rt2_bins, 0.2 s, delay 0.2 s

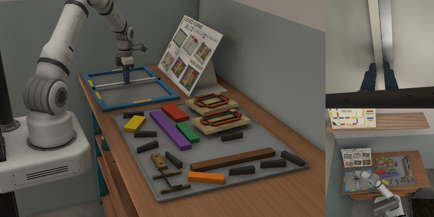R 461 425 31, 0 0 -100, -2 -100 0, 14. Base. Camera -35 -1199 692, 35 83 -43, 92 -39 -1

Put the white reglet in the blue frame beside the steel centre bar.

0 128 128 128 128 128 128 169 128 128 128
